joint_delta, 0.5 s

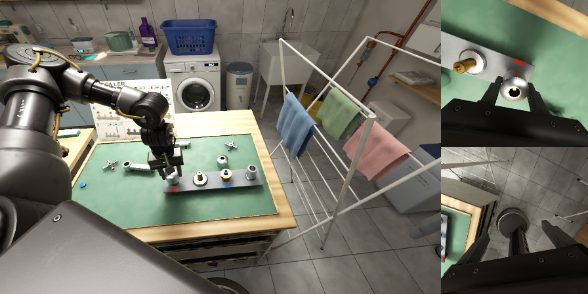R joints 158 38 -144 143 -50 28 -155, 340 -299 326, 0 0 -100, -42 -91 0, 110. L joints 106 55 -126 128 -66 -7 -164, 390 363 105, 0 0 -100, -61 79 0, 50. Torso joints 816. Base. Camera 123 34 653, 63 29 -72, 42 -91 0

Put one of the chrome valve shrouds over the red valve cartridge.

R502500500499500503500500 L478501505492505485493490 T499 B500500500
